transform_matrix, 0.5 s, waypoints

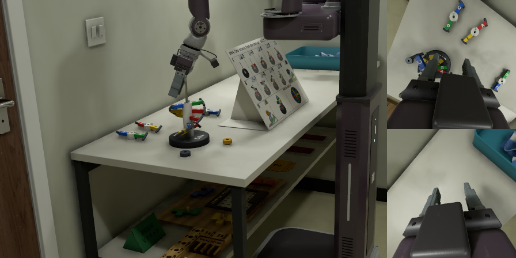R 277 -558 1004, 46 -37 -80, -63 -78 0, 60. L 363 363 952, 34 22 -92, 36 -93 -9, 60. Base. Camera -517 1851 1350, 46 -84 -29, -88 -47 -6
right matrix: 0.627 -0.629 0.460 0.277 -0.505 -0.778 -0.375 -0.558 0.593 0.003 -0.805 1.004; gripper: 0.060
left matrix: 0.872 0.356 0.338 0.363 0.296 -0.930 0.217 0.363 0.391 -0.090 -0.916 0.952; gripper: 0.060
base: 0.000 0.000 0.000

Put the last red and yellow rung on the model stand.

right matrix: 0.626 -0.629 0.461 0.276 -0.505 -0.778 -0.375 -0.558 0.594 0.002 -0.804 1.004
left matrix: 0.983 -0.135 0.121 0.459 -0.141 -0.989 0.043 0.348 0.114 -0.060 -0.992 0.909
